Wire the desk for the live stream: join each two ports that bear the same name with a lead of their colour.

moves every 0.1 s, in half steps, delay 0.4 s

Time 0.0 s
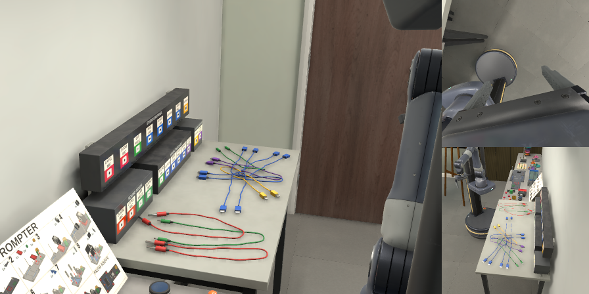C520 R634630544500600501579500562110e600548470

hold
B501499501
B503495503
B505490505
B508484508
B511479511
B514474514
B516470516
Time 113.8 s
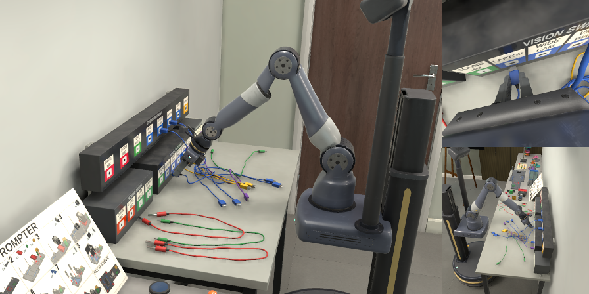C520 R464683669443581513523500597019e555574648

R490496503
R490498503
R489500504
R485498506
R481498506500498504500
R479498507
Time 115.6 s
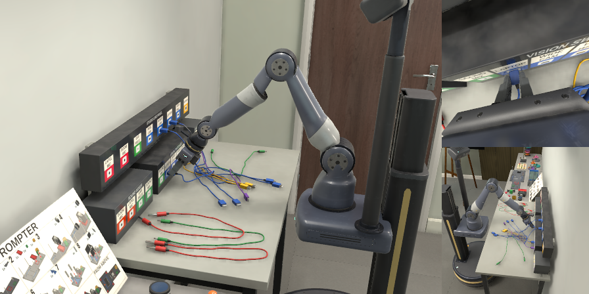C520 R460683670443581513523500597019e552576649

hold
R502498499500500500512
hold
hold
hold
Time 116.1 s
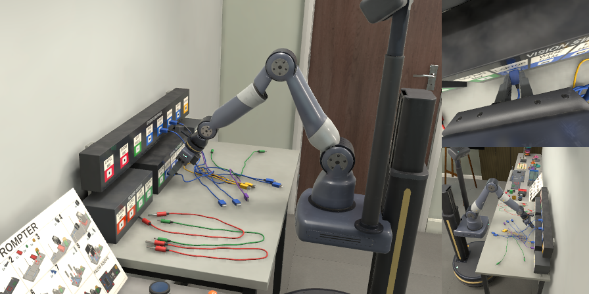C520 R460683670443581513523500597019e552576649

R503492501
R507480501
R515458499500500500494
R523434496500502500500
R530414497500506500500
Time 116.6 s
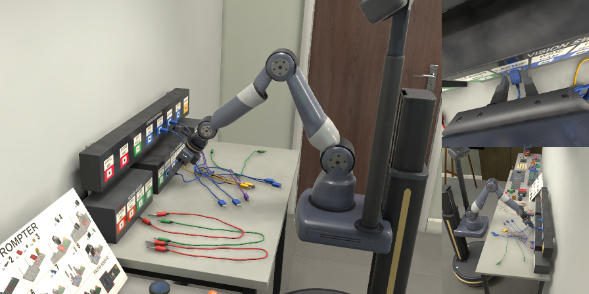C520 R460683669443581513523500597031e552576649

R535400501500512500500
R536398512500520500500
R539400526500528500500
R543408545500534500500
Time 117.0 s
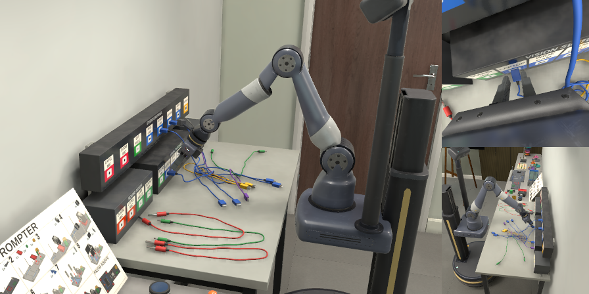C520 R463674669443581514523500597025e559572647

R546418564500538500500
R545434578500538500500
R542450593500540500500
R540468601499540498500
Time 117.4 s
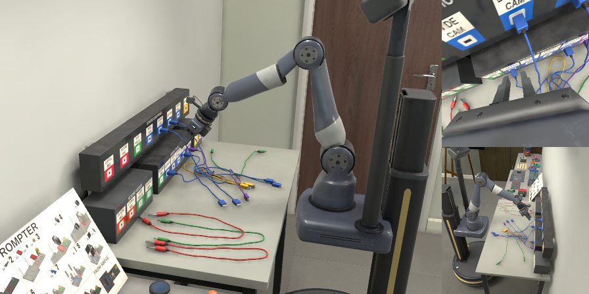C520 R470653672445581521536500593025e575564644

R536484608499538498500
R535496609502538499500
R533504610502540499500
R529514607500540500500
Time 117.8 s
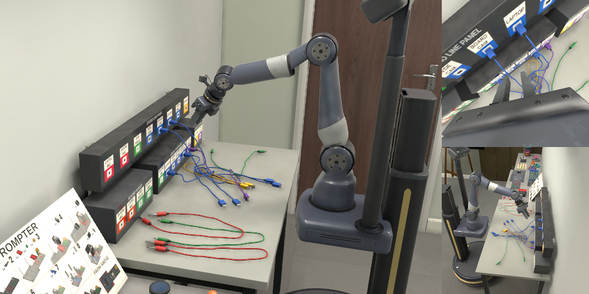C520 R480638688453581536561501579025e583562644

R528526605500538500500
R529540603503538501500
R527550595503538501500
R524564585500540500500
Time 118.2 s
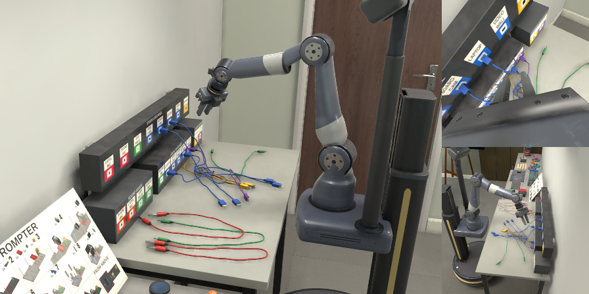C520 R487636712467582547582500557025e579563650

R521578575500540500500
R517586564502536499500
R513594550502530499500
R510598540500524500500
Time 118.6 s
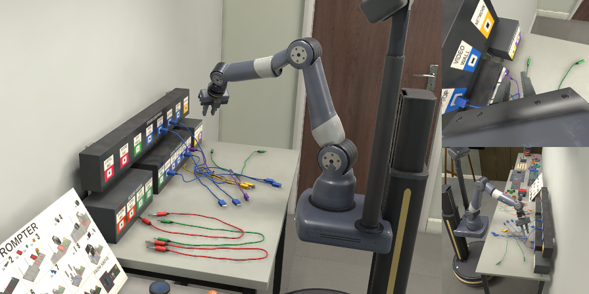C520 R492644734481582555595501532025e570568659

R506592528501518502500
R505584518501510502500
R504570511500504500500
R502550508
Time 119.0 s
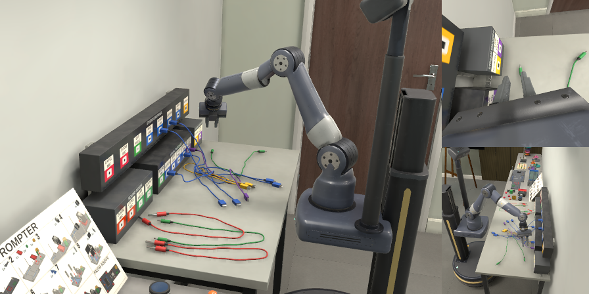C520 R496663749497582557600500504025e558578671

R500532504
R503514501
hold
R502500499
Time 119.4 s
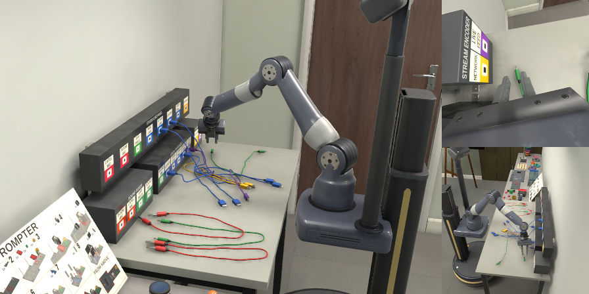C520 R496682754502582557600500495025e551587677

hold
hold
hold
R502508504500502500500
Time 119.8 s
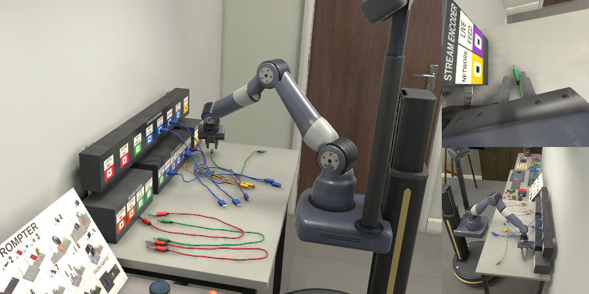C520 R496687755502582557600500495025e550589679

R502518508500504500500
R502522508
R502520508
R503516505
R502510504
hold
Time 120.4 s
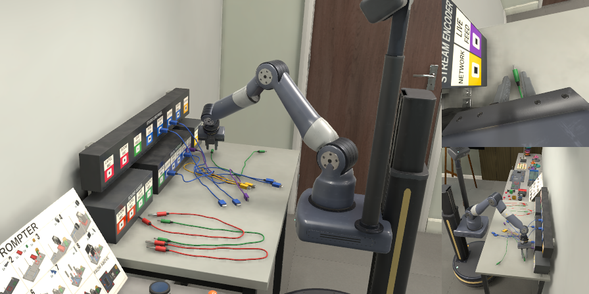C520 R496689756503582557600500494025e549591680

hold
R502500499501500502475
hold
hold
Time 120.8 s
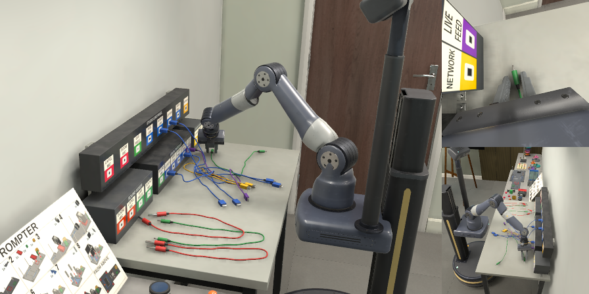C520 R497693757503582557600500494025e547593682

hold
hold
hold
R501486502502500499500
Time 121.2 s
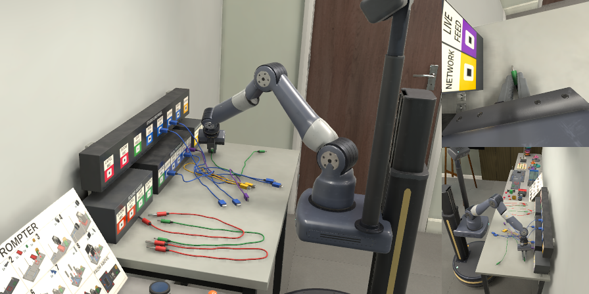C520 R497693757503582558600501493011e548593682

R501470502504500500500
R503442501509500500500
R504420498511498499500
R499402494509494500500
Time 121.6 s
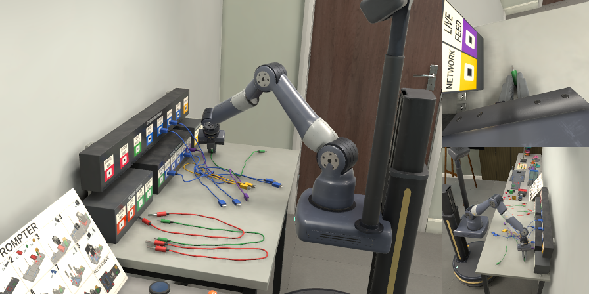C520 R497692757503582558600501493010e548593681

R497394486509490500500
R494394472509484500500
R490404457509480500500
R485412440509474500500
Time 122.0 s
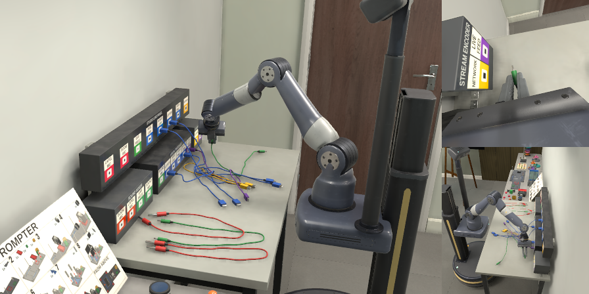C520 R497679757503578563600501495010e551588678

R480422426507470501500
R477438417505468502500
R475450409505468502500
R474462403504468500500
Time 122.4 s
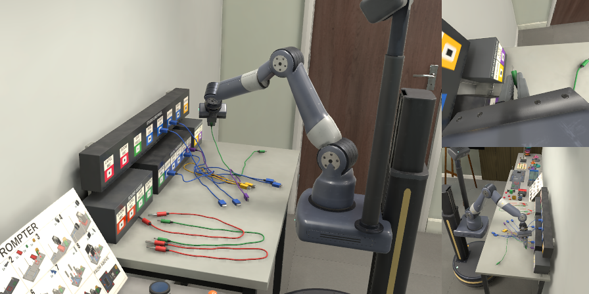C520 R495657750494573568600501508010e559577669

R471472397503468501500
R471478397501468502500
R470482396501466502500
R471484397500468500500
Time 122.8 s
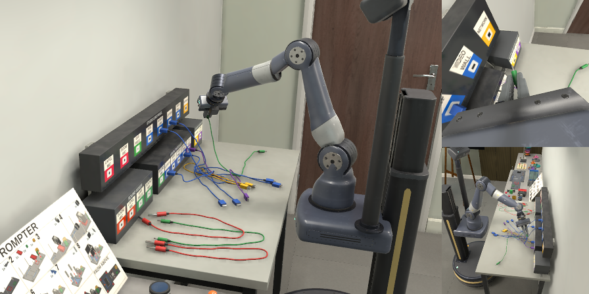C520 R490644730477570568595500532010e570568657

R469484394500466500500
R470484396500468500500
R471484393497466499500
R470488396496466497500
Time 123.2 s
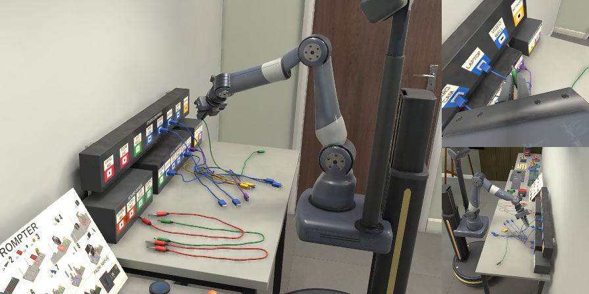C520 R484639707460568561584500554010e578563647

R469494394496466497500
R467506395496468497500
R468520396496466497500
R472542408497466495500
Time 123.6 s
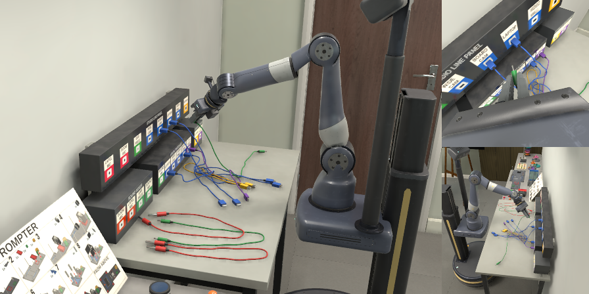C520 R477636684447569549568500574010e584561642

R476564422496468493500
R481586449496472493500
R488600474496474493500
R492604493496480493500
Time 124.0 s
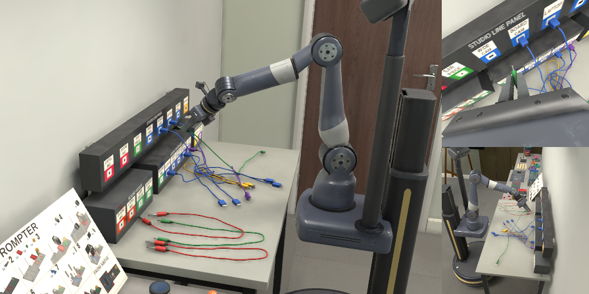C520 R471639660438571533547500588010e584561639

R494604501495486491500
R491596505495492491500
R489586504498496492500
R487562505499498494500
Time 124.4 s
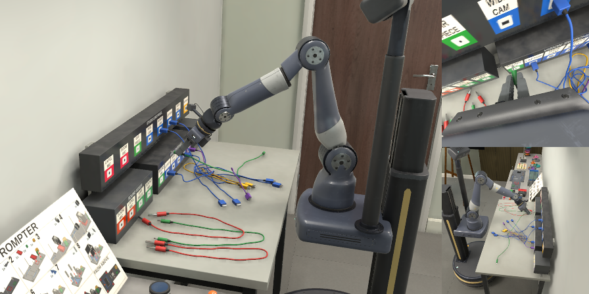C520 R467658650437575519528499596010e574564638

R485536506499500494500
R487520505
R489512504498500496500
hold
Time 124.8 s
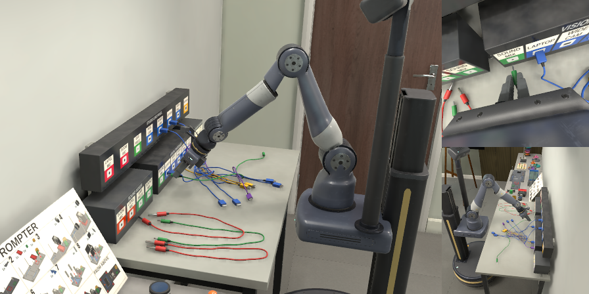C520 R465677651440579514523500597010e559571640

hold
hold
hold
hold
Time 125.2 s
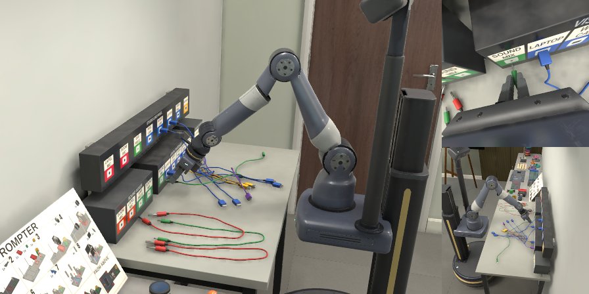C520 R461683652443581513522500597010e553574641

hold
hold
R496498502
R493496504
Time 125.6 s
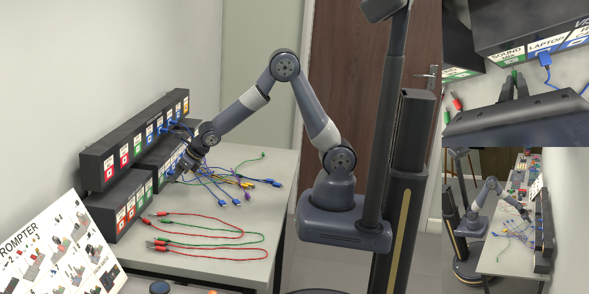C520 R461683652443581513522500597010e553575641

R491498505
R491498505
R489498504
R484498504
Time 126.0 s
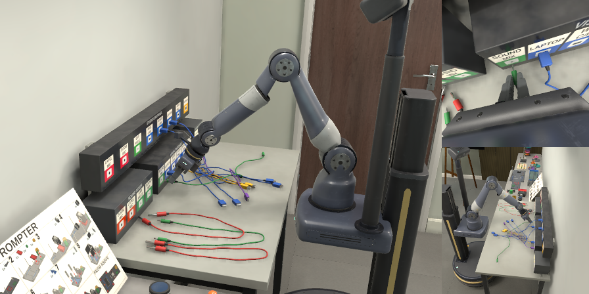C520 R460683652443581513522500597010e553575641

R484498504501500502500
R482498505
R481498506500500504500
R478498505
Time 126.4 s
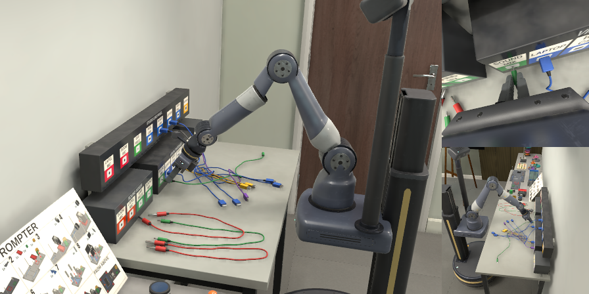C520 R458683653444582513522500597010e552576641

R474498507501500506500
R468498508502500508500
R465498508
hold
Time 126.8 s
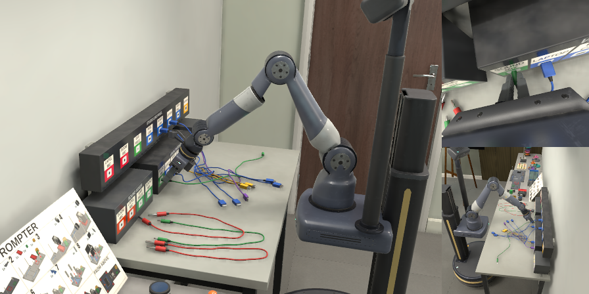C520 R456683653443581513523500597010e550577641

R470498507501498511500
hold
hold
R489498504500500504500
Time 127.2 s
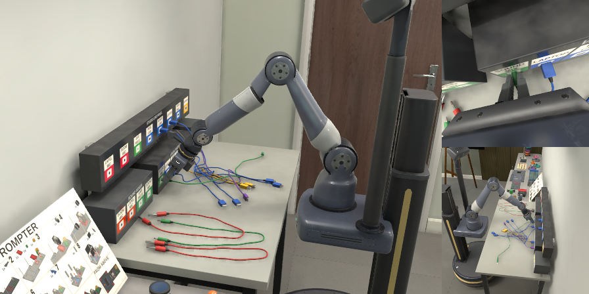C520 R455683653444582514523499597010e549578641

R500498500501500502500
R504498500
R503498501500500500500
R503498501
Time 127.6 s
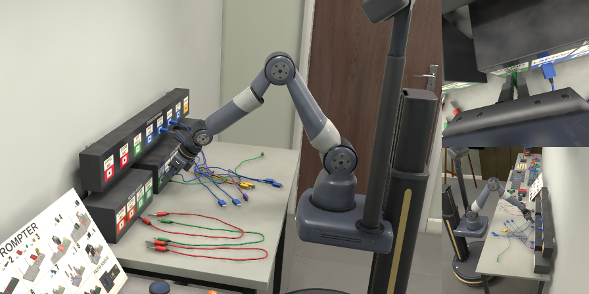C520 R455683654443581513523500597010e549578641

hold
hold
hold
R503498501500500500513
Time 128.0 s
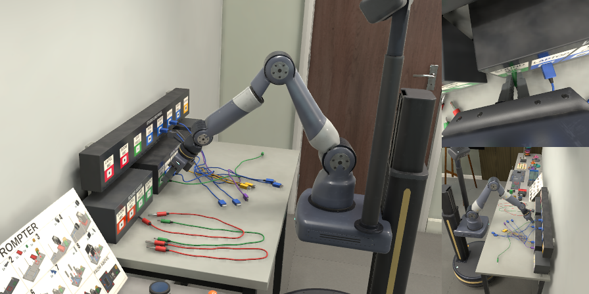C520 R455683654444581514523499597010e549577641

hold
hold
hold
R502496499
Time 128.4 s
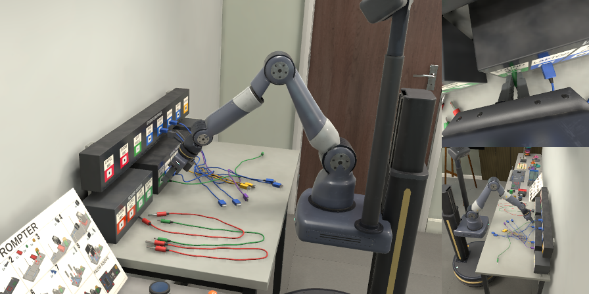C520 R455683654443581514523499597010e550577641

R506486499
R511472499500500500508
R519446497500496500500
R524426494500492500500
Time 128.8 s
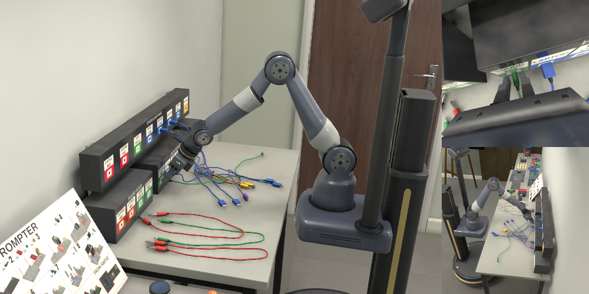C520 R455683654444581514523499597023e550577641

R530418493500482500500
R532420492500470500500
R531430494499462498500
R533440493499456498500
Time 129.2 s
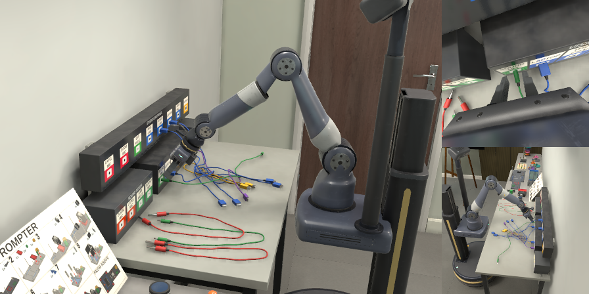C520 R458674653443581513521499598031e554574641

R539442492500448500500
R550440491500440500500
R568448490499434498500
R585460492499428498500
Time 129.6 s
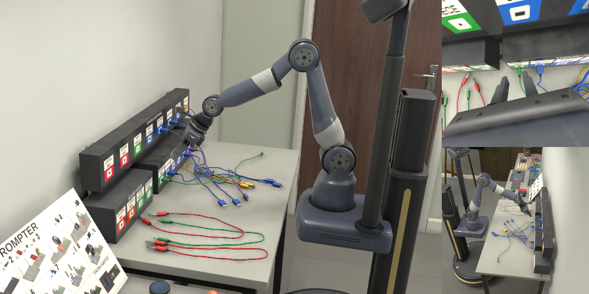C520 R464658651442582499498499600031e568567642

R597486495500422500500
R603512496500420500500
R602534499499420498500
R600550500499418498500
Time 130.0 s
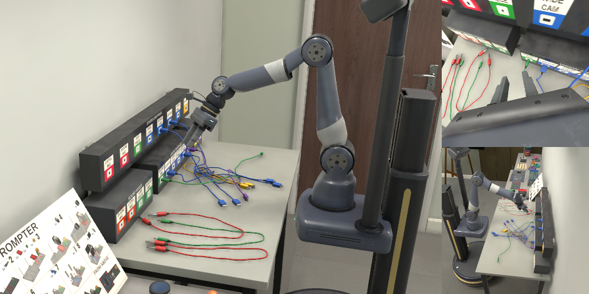C520 R477646649449582474454499589031e579563644

R595562498499418498500
R591570496501418497500
R583578493501422497500
R577584490501424497500
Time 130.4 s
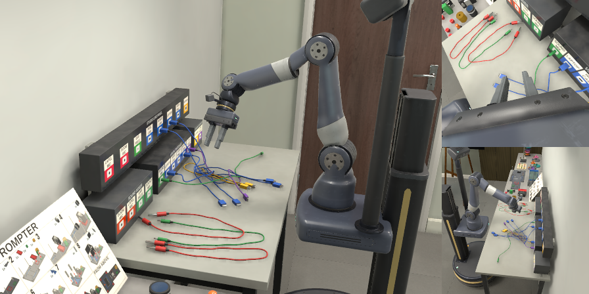C520 R498650649471582450412498548031e584562647

R561586487502438499500
R545582482500458500500
R531572481500476500500
R516558484
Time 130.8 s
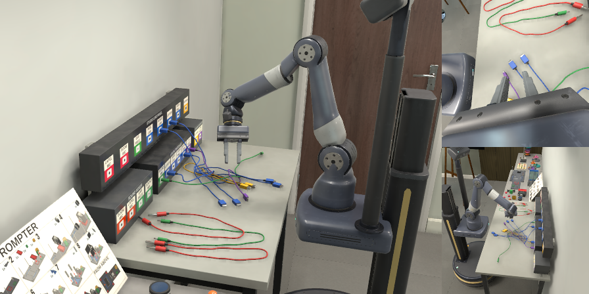C520 R515663648500582443400499498031e575565652

R509540488
R503522494
R503508496
R502502499
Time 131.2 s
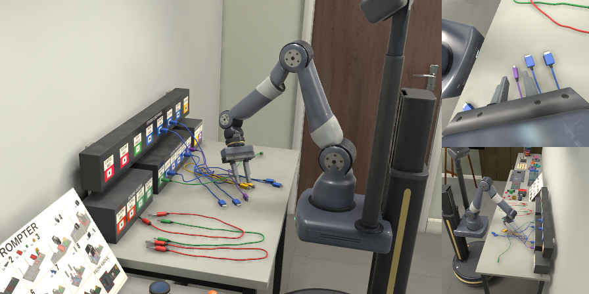C520 R525683645521582447407499463031e565570654

hold
hold
hold
R501500497500500500503
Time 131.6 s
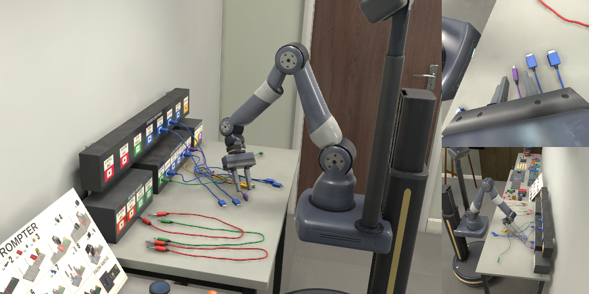C520 R526687643520582447407499463031e561571655

R501502493500502500500
R500504488500508500500
R500506484500512500500
R499510487500510500500
R500512491
R500508496
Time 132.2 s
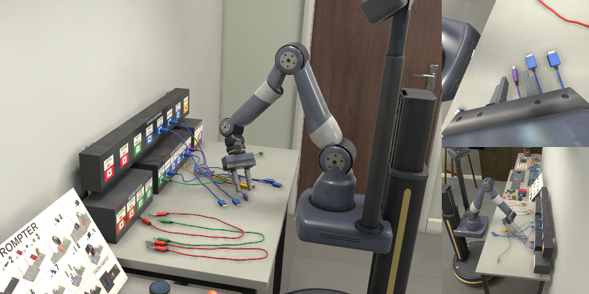C520 R526687642520582447407500464034e561572655

R500506500
R497502499
R492500498
R489496497
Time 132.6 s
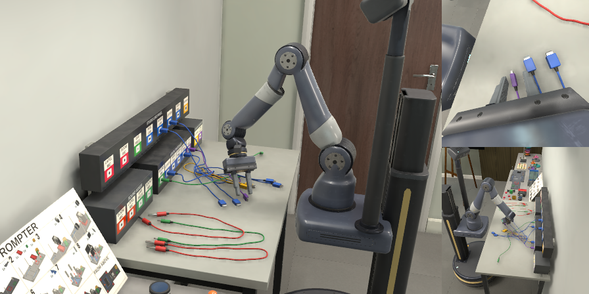C520 R526690640517582446405500470034e561572654

R490494499
R489494497
R488496495
R486500496
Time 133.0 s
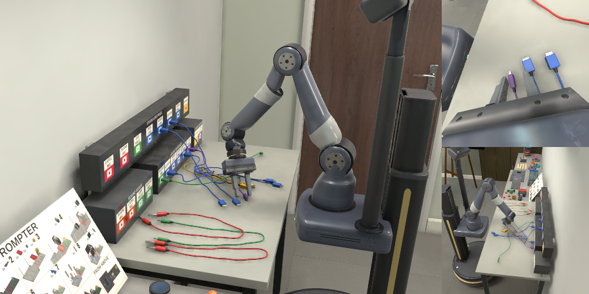C520 R525690639517582446405500470034e560572654

R487502498500502500497
R495500498
R501494502
R507488508
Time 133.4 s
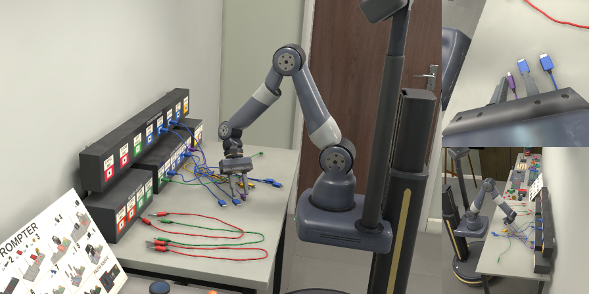C520 R522689638517582446405500470034e559573654

R509488513
R511490517
R511492517
R508496511
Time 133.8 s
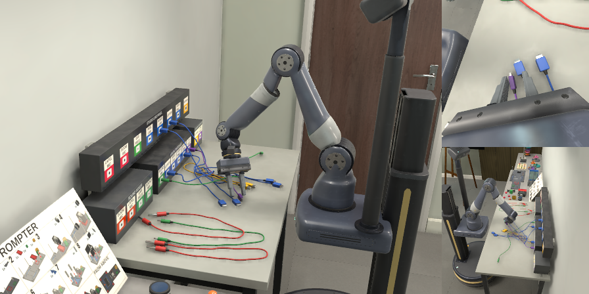C520 R520689638516582445404500471031e558573653

R506498506
hold
hold
hold
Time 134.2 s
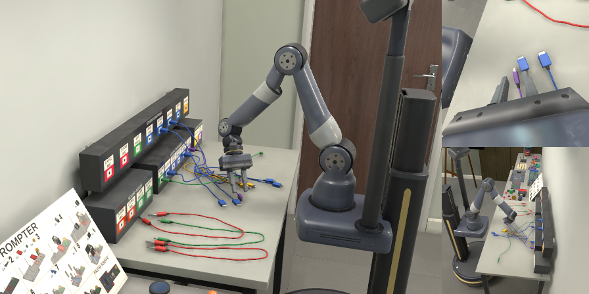C520 R522687641516582446404500471031e561572655

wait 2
R504500498501500502503
R505502497
R506506494498502501500
R505510493
R506510494500502500500
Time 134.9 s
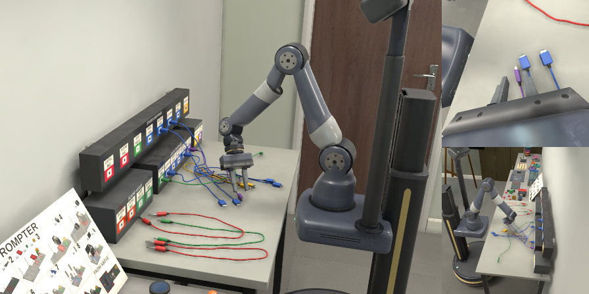C520 R523687642516582445404500471031e561572655

R504510495
R502508499
R501504502
R505500502
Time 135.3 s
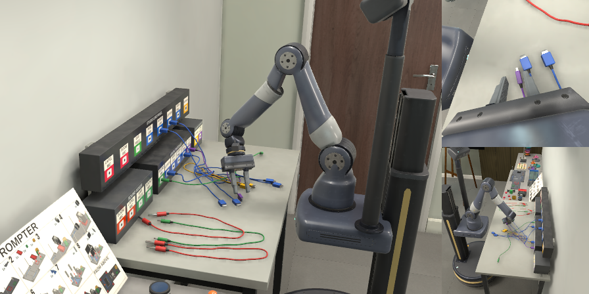C520 R524688641515582445404499472034e561572655

R510500501
R511496503
R514494504
R515494503
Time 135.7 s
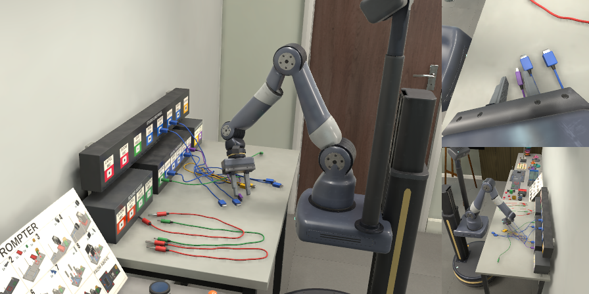C520 R524690640515582445404499472034e560572655

R516498505
R515500506
R514502504500500500497
R508500502
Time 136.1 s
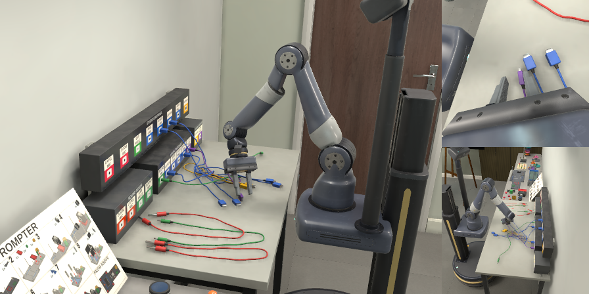C520 R526690641515582445404499472034e561571655

R501494502
R493488504
R488488507
R484490509
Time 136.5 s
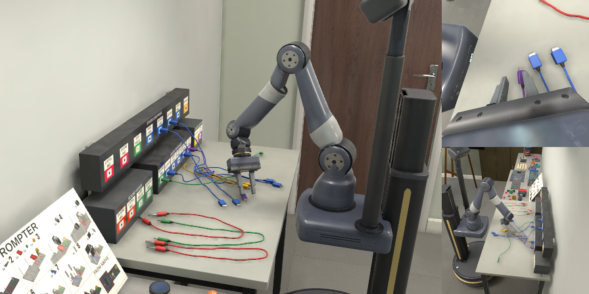C520 R529690642515582445404499472031e563571656

R483494507
R488496507
R493498504
hold
